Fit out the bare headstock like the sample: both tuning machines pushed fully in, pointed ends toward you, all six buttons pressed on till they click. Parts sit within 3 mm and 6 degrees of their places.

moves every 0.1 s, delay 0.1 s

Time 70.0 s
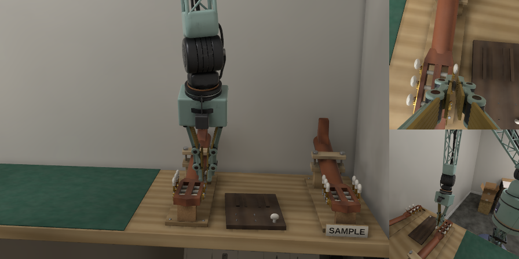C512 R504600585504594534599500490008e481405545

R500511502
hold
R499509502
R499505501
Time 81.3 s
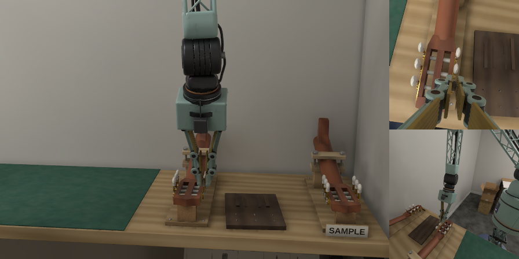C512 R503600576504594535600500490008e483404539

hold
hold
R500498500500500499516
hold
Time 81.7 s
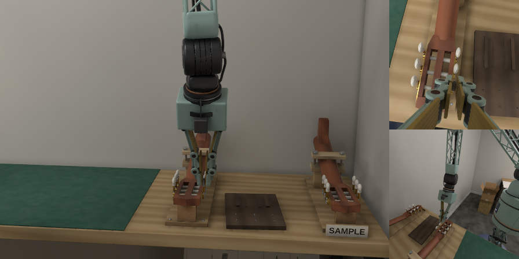C512 R503600576503594535600500490008e484404539

hold
hold
hold
hold
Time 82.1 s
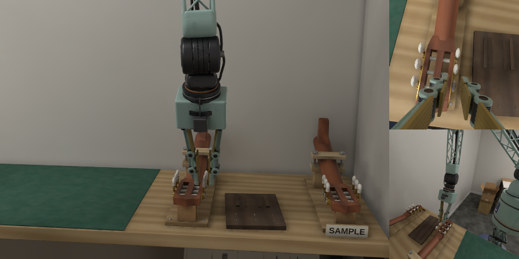C512 R503599576504594535599499490024e483404539

hold
hold
R500492500
R500483500
R498471500
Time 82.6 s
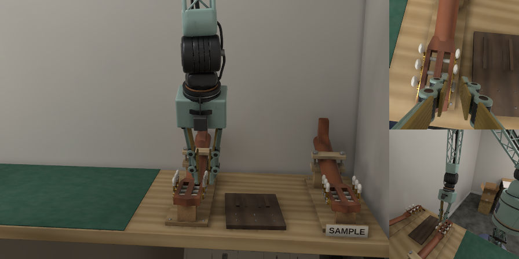C512 R503597577504593535599499490024e482403538

R496463502
R490456505
R484454508
R482459509
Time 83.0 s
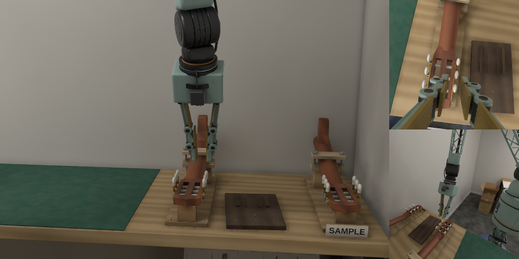C512 R500581578505593535599499490024e472390535

R484467508
R488477506
R492486504
R495494502
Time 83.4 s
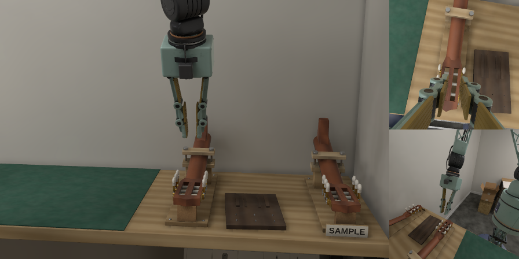C512 R494568581505594535599499490024e456377532

hold
hold
hold
hold
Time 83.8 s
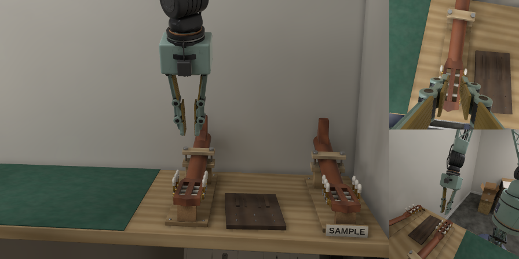C512 R493567581504594535599499490024e456377532

hold
hold
hold
hold
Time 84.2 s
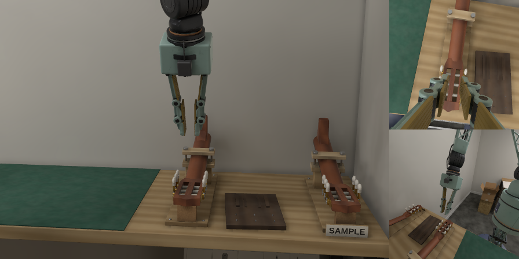C512 R493567581504594535599499490024e456377532

hold
hold
hold
hold
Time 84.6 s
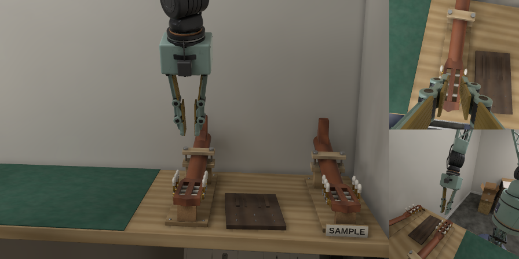C512 R493567581504594535600499490024e456377532

done
